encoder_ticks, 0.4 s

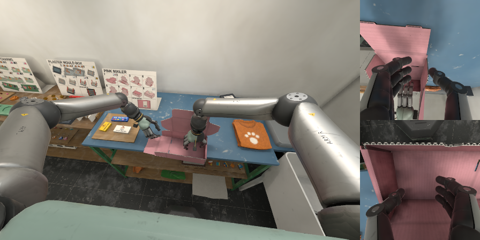R joints 85 14 -109 88 -69 -4 74, 508 -37 878, 0 1 -100, -1 100 1, 66, tips 0 -42 145, 23 41 147, 0 41 147, -23 41 147. L joints 80 45 -107 75 -47 30 -59, 574 207 882, -5 -58 -82, 100 -8 -1, 36, tips 0 28 145, 23 -26 146, 0 -26 147, -23 -26 147. Torso joints 815. Base. Head 6 49. Camera 136 10 1538, 65 7 -76, 10 -99 0
3020,2205,804,3053,1267,2000,2890,66,0,-42,145,23,41,147,0,41,147,-23,41,147,2954,2558,827,2904,1511,2391,1378,36,0,28,145,23,-26,146,0,-26,147,-23,-26,147,815,0,0,2048,2116,2605

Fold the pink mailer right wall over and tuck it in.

3008,2194,780,3034,1295,1995,2883,72,0,-45,145,23,44,147,0,44,147,-23,44,147,2933,2527,850,2919,1528,2346,1421,36,0,28,145,23,-26,146,0,-26,147,-23,-26,147,815,0,0,2048,2118,2605
